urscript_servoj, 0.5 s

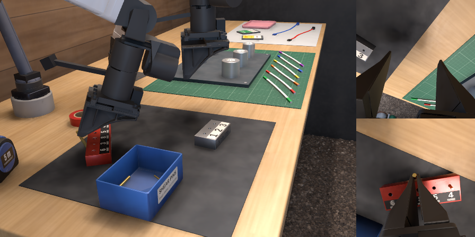R joints 43 36 82 83 89 2, 271 -99 895, -27 -23 -94, -65 76 0, 6. L joints 20 18 85 75 91 50, 364 158 960, 3 0 -100, -51 86 -1, 75. Camera 751 -533 1190, -47 78 -41, 87 50 -3
servoj([0.7465, 0.6239, 1.4340, 1.4456, 1.5545, 0.0370]) # right
rq_move(235) # right
servoj([0.3404, 0.3226, 1.4876, 1.3053, 1.5809, 0.8744]) # left
rq_move(0) # left

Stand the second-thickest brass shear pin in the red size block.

servoj([0.7501, 0.4067, 1.6157, 1.2167, 1.5658, 0.0493]) # right
rq_move(239) # right
